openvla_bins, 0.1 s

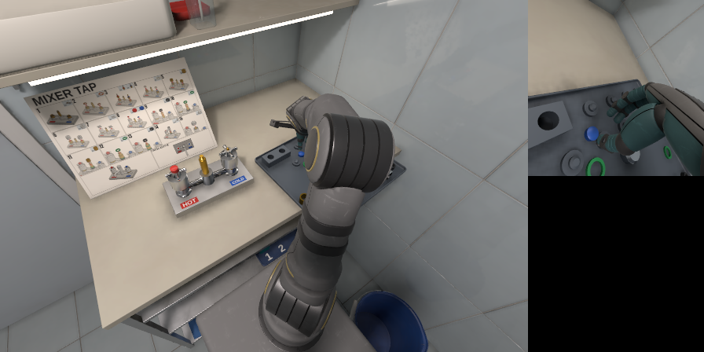R 128 -108 786, 0 65 76, 44 -69 58, 27, tips 13 19 104, 20 59 106, 5 59 105. Base. Head -34 50. Camera 592, 0 -64 -76

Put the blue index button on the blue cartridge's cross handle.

128 130 130 128 128 128 86 128 128 128 128 128 128 128 128 128 128 128 128 128 128
